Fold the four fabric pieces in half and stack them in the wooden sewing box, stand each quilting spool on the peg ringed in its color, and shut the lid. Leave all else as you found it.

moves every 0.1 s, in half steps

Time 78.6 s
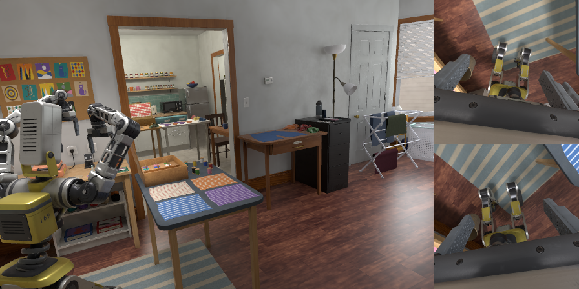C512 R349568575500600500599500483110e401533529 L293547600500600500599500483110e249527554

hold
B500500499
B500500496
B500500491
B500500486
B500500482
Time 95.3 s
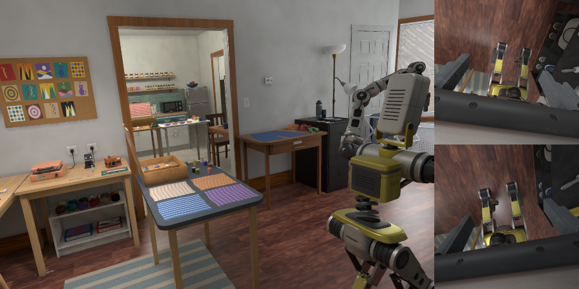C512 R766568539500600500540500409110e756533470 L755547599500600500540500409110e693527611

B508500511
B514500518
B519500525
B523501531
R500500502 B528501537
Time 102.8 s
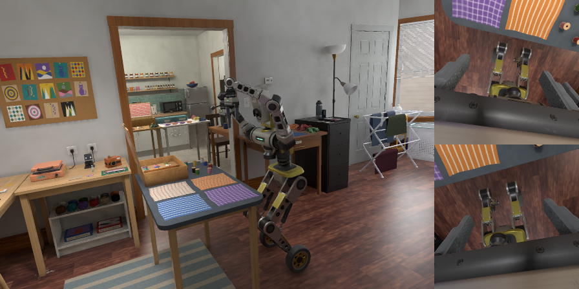C512 R510568717500600500460500592110e520533785 L520547656500600500460500592110e582527645

hold
hold
hold
hold
hold
R500492500e500492500 L500492500e500492500
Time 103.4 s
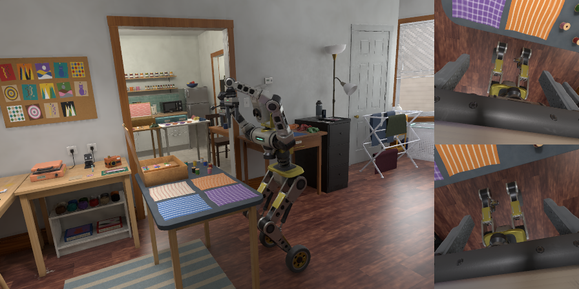C512 R510568717500600500460500592110e520533785 L520547656500600500460500592110e582527645

R500478500e500478500 L500478500e500478500
R500464500e500464500 L500464500e500464500
R500452500e500458498 L500452500e496458502
R500448500e502456496 L500448500e498454512
R500452500e502458498 L500454500e502454512
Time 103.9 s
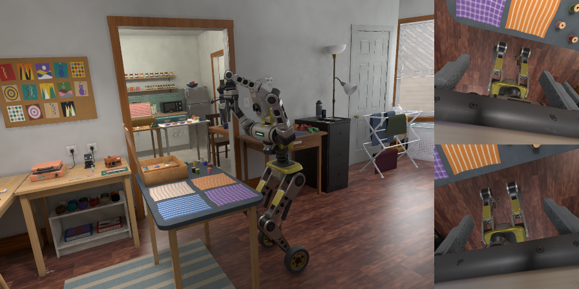C512 R510556717500600500460500592110e520524785 L520535656500600500460500592110e582517646

R500458500e500460500 L500458500e502458504
R500462500e500460500 L500460500e500460500
R500464500e500460500 L500462500e500462496
R500468500e498462502 L500468500e500464488
R500480500e498468504 L500480500e504470486
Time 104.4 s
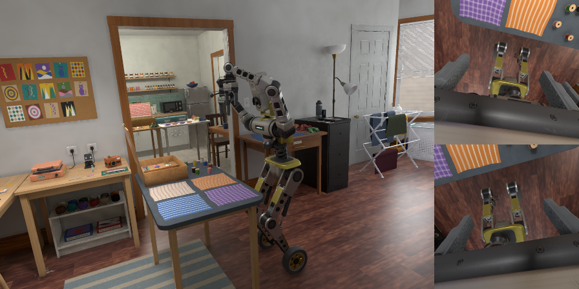C512 R510546717500600500460500592110e520513785 L520525657500600500460500592110e582506645

hold
hold
hold
hold
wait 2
L496502504502500500500
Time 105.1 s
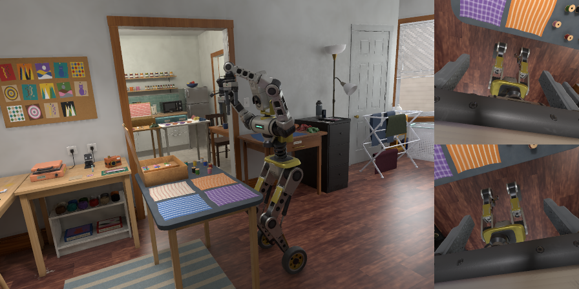C512 R510546717500600500460500592110e520511785 L520524656500600500460500592110e582504645

L492506508504498502500
L486510514508498504500
L482514520514498506500
L478518526518496506500
L473520533520492508500
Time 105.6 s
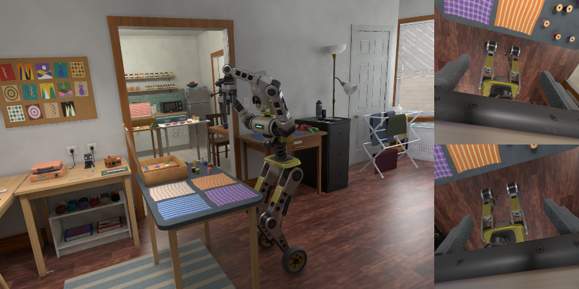C512 R510546717500600500460500592110e520511785 L516528661496599510458489590110e581505642

L469520541526490508500e498506488
L467520549530490509500e496508486
L467520555536486507500e494510480
L467516561540482505500e494512476
L467510565546480503500e495514474
